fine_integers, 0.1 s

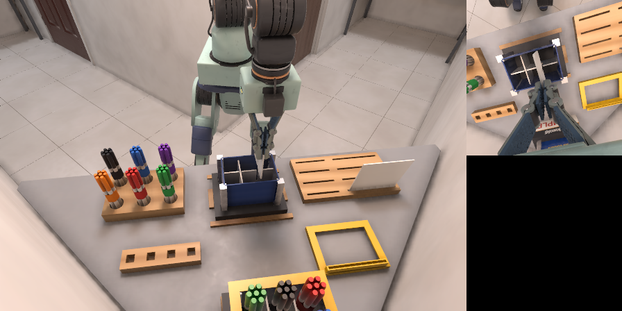R 470 126 202, 1 0 -100, -25 97 0, 2. Base. Camera 887 119 625, -68 -9 -73, -13 99 0
46995,12579,20235,-3926,31067,16,156,0,0,0

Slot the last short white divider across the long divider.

46895,12582,19335,-3932,31066,17,0,-12,4,0
